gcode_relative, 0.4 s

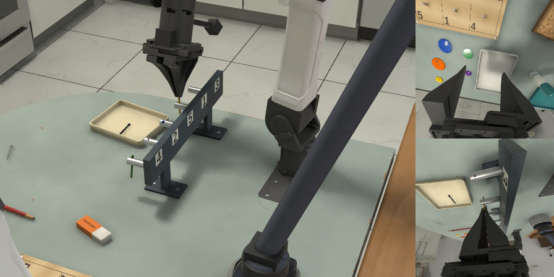R 292 -304 95, -4 38 -92, -100 -6 2, 3. L 397 294 109, -3 -9 -100, -3 100 -9, 75. Camera -222 607 727, 37 -73 -58, -90 -44 -1

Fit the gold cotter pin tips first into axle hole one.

T1 G91 G1 X-0.3 Y0.1 Z-11.7 A0.2 B-0.3 C0.0 S0.0
